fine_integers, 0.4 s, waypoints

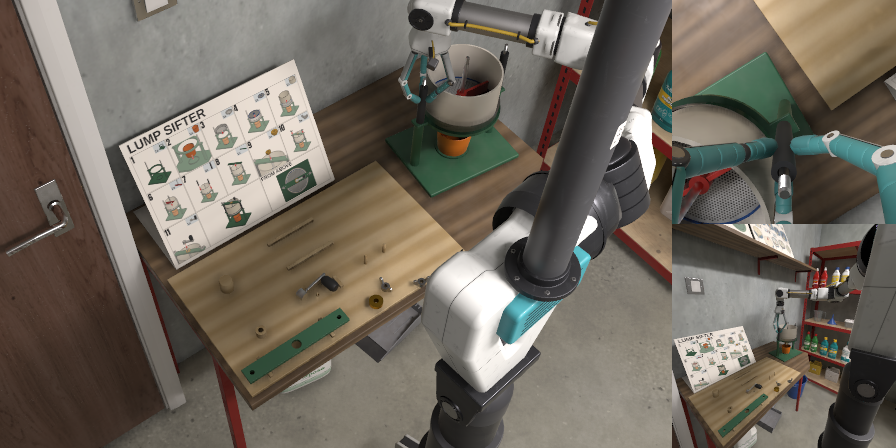R 559 -457 237, 1 -1 -100, 95 30 0, 13, tips 0 -13 199, 12 6 199, -11 6 199. Base. Camera -273 545 1543, 44 -40 -81, -67 -74 0
55941,-45692,23655,18459,25293,-80,1307,0,-1259,19886,1194,596,19880,-1124,625,19883,0,0,0

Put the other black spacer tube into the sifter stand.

55951,-45694,25550,18458,25283,-65,1447,0,-1390,19905,1293,661,19882,-1230,646,19888,0,3,0
